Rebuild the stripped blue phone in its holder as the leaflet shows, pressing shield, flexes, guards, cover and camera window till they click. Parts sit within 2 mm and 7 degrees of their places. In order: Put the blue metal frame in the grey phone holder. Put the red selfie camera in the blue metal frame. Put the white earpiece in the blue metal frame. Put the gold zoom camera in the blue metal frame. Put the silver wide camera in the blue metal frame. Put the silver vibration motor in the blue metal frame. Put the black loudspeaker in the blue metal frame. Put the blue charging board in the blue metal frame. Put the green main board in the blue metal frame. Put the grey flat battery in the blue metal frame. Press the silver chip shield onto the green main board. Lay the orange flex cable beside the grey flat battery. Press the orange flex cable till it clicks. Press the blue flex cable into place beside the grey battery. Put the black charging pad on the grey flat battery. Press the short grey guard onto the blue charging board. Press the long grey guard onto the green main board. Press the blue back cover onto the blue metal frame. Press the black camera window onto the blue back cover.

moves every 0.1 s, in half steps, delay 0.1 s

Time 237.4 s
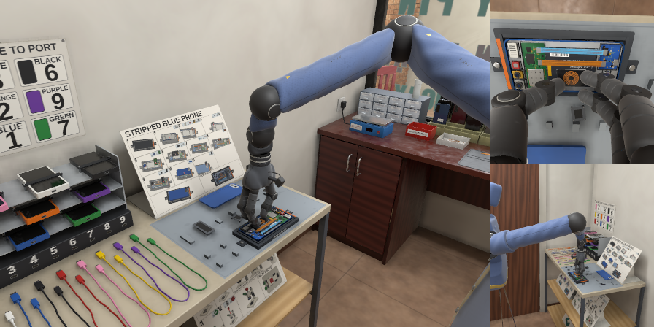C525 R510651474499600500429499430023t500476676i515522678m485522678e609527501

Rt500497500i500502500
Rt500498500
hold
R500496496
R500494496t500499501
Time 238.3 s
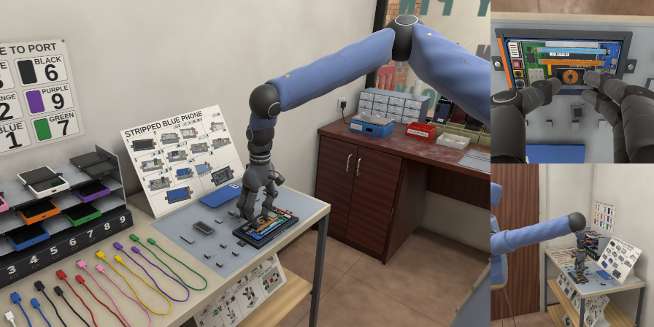C525 R510650474499600500429499430030t500473677i515525678m485525678e610526501

hold
hold
hold
R500494498t500501500m500499500
R500490498500498500500t500508497i500494498m500494498
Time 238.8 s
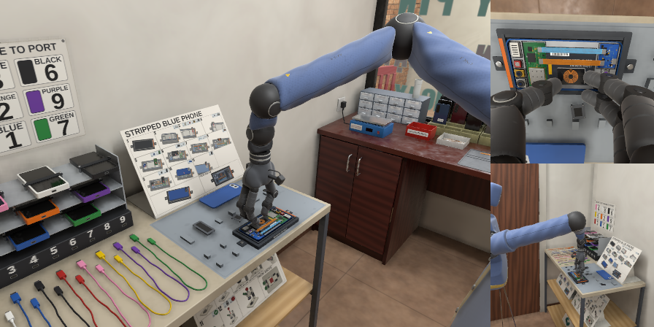C525 R510649474499600500429499430029t500473677i515525678m485525678e610525501

R496488498500490500500t500503500i500497500m500496500
R492488500500480500500t500506498i500495499m500495499
R488492502500466500500t500515494i500488496m500488496
R484496505500452500500t500502500i500499500m500498500
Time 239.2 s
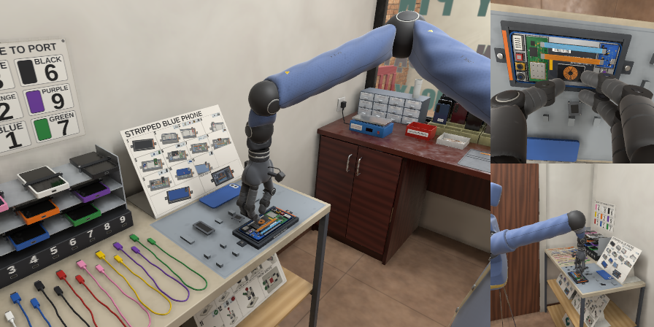C525 R508648474499600499440499420013t500482674i515518676m485518676e609523500

R480498507500442500500t500507498i500494498m500494498e477486485
R478498507500436500500t500491505i500506503m500507503e473480481
R478496505502436500500t500493503
R480496509502436500500m500506502
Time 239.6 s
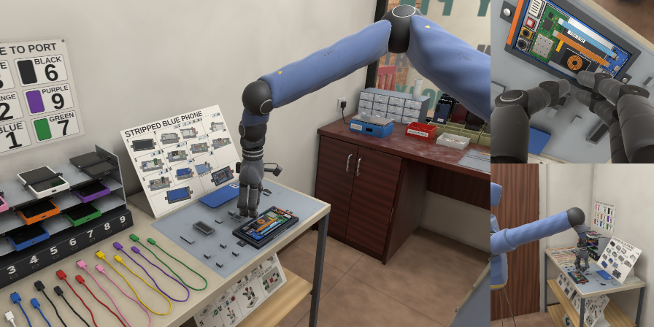C525 R504648476500600499481499402016t500481676i515519677m485519677e604519496

R478498507500436500500
R478498509500436500500
R478496507502434500500e473482479
R478496505502434500500e471480477
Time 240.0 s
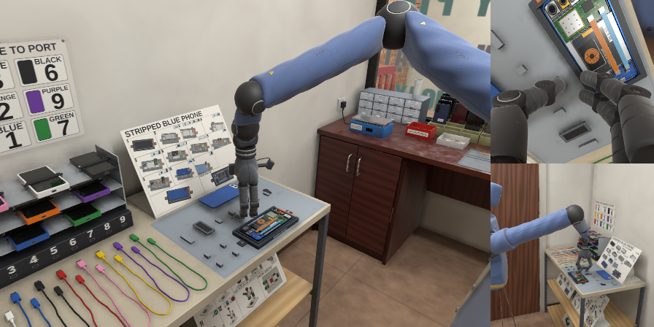C525 R499648478501600499529499404020t500478676i515521678m485521678e599516492

R478496507500436500500e473484479
R480498507500436500500e473488479
R480500509502440500500e479498487
R482504505502448500500e484520501
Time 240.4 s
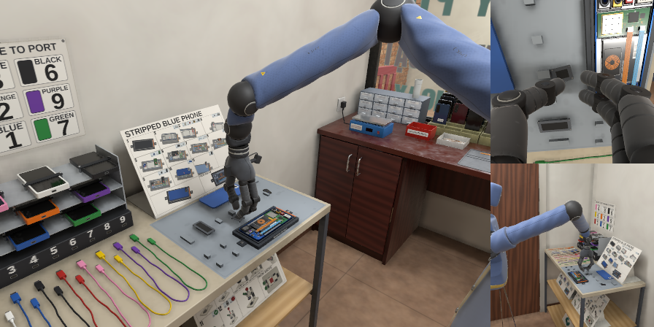C525 R494648480501600500569499428020t500478676i515521678m485521678e593513487

R488508504500462500500e488526508
R492512502500476500500
R496510498
R498508496
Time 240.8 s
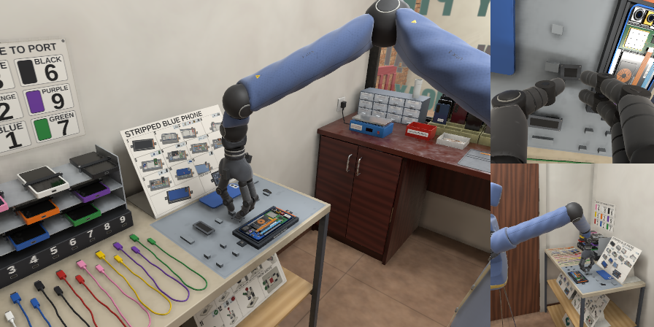C525 R492651481501600500582499443020t500478676i515521678m485521678e591516488

R500502498500500502500
hold
hold
hold
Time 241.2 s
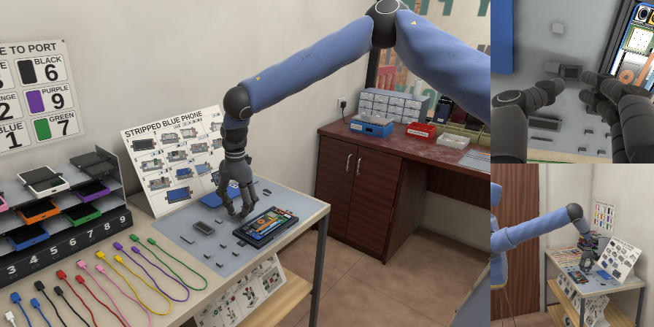C525 R492651481501600500582499443020t500478676i515521678m485521678e592516489

R500506496
R502514496
R502516498
R500512498
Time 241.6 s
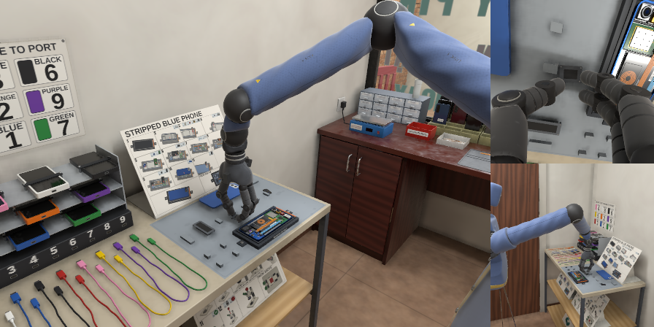C525 R492654481501600500582499443020t500478676i515521678m485521678e591518489

R500508498
R500504496
R500502498
hold
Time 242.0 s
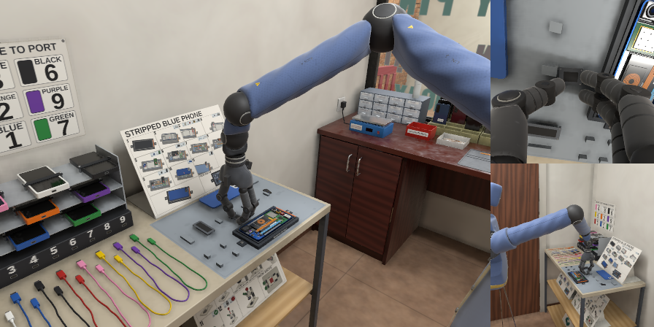C525 R492655481500600500582499443020t500478676i515521678m485521678e591519490

R500500498t500499500
hold
hold
Rt500504501i500495500m500495500
hold
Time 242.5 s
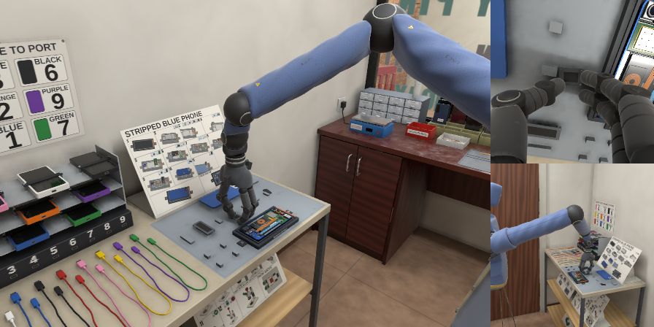C525 R492656481500600500582500443020t500478676i515521678m485521678e591519490

Rt500504500i500495500m500495500
Rt500502500i500499500m500499500
Rt500504498i500497499m500498499
Rt500503499
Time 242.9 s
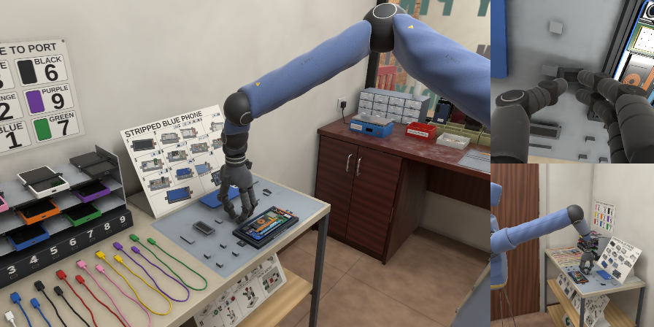C525 R492655481500600500582499443011t500483676i515517678m485515677e591519490

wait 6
R500494496
R500488496
R504476488502502500500
R511470476502504500500
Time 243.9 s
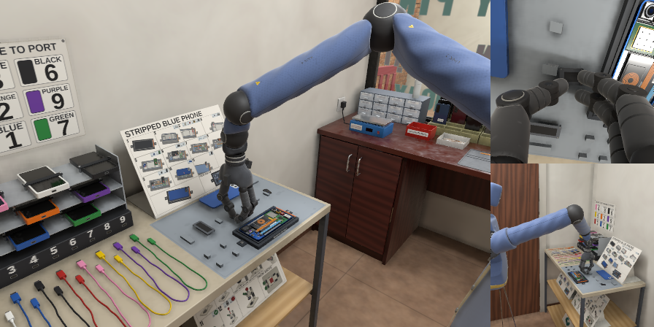C525 R493653481501600500582500443011t500483676i515517678m485515677e592518489

R520468457500508500500
R528472441500510500500e516484501
R533480429500512500500e514486501
R535490425498514498500e512494502
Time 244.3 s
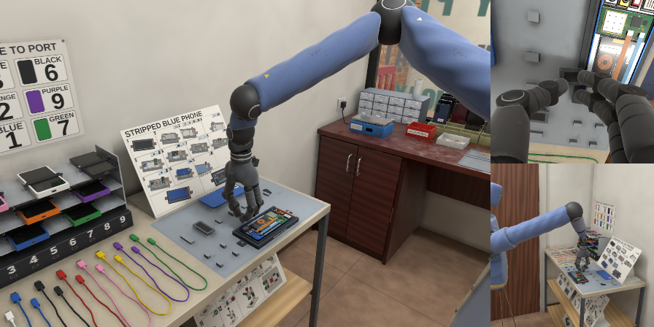C525 R499648470500600501578500437011t500483676i515517678m485515677e596513489

R535498427498514498500
R531502435500512500500
R522504453500508500500
R513502469498506498500
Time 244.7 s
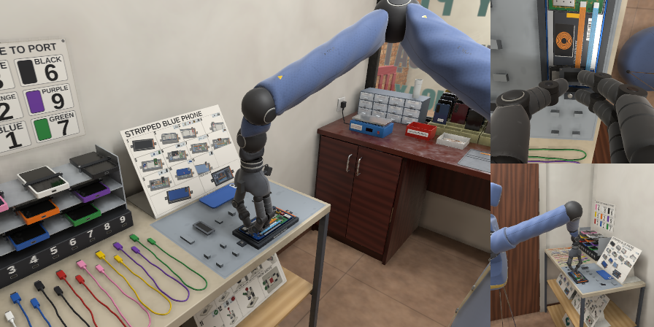C525 R505649457500600501572501431011t500483676i515517678m485515677e598513490

R507500484
hold
hold
R500502496
